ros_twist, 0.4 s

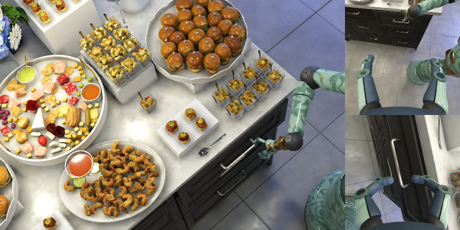R 361 -366 188, 49 -56 -67, -17 -81 56, 24, tips 0 -18 84, 0 17 85. L 285 92 475, 14 -74 -66, -99 -12 -7, 83, tips 0 50 96, 0 -49 97. Camera 889 126 1974, -19 -41 -89, -76 63 -13

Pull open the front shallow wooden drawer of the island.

right_twist: {linear: {x: 0.043, y: 0.020, z: -0.086}, angular: {x: -0.46, y: 0.29, z: 0.18}}
right_gripper: {position: 0.024}
right_thumb: {thumb_x: 0.000, thumb_y: 0.000, thumb_z: 0.000}
right_index: {index_x: 0.000, index_y: 0.000, index_z: 0.000}
left_twist: {linear: {x: 0.000, y: 0.001, z: 0.000}, angular: {x: 0.00, y: 0.00, z: 0.00}}
left_gripper: {position: 0.083}
left_thumb: {thumb_x: 0.000, thumb_y: 0.000, thumb_z: 0.000}
left_index: {index_x: 0.000, index_y: 0.000, index_z: 0.000}
